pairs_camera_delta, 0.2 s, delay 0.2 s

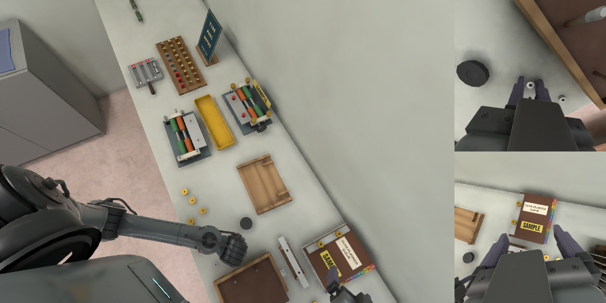R 338 372 607, 38 -10 92, 75 62 -24, 94. L 17 357 815, 0 36 93, -47 82 -32, 26. Base. Head 42 69. Camera 902, 0 -36 -93

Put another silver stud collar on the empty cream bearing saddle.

R: position x=+0 y=+0 z=+0 | L: position x=+0 y=+0 z=+0 grip=-26 | base forward=+0 left=+0 turn_left=+0.0
